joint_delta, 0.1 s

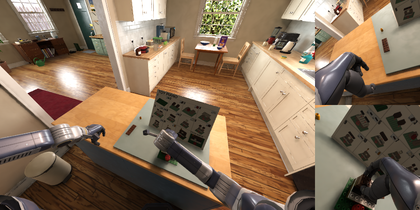R joints 17 28 -67 101 -9 -101 71, 457 -61 950, 0 0 -100, 92 -40 0, 25, tips 15 27 124, 23 67 125, 7 67 125, -10 43 56, -22 42 51. L joints 77 103 -121 112 57 -26 50, 446 319 1011, 0 1 -100, -99 14 0, 25, tips 14 -19 124, 15 -75 125, 6 -43 74, -10 -41 66, -21 -40 59. Torso joints 685. Base. Camera 117 0 1555, 75 -1 -66, -1 -100 0

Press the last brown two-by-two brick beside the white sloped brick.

R502498498498498503500485t505540481i497477492m498482491r500500500l501500500 L500500500500500500500501t500500500i500501500m500500500r500500500l500500500 B500500500
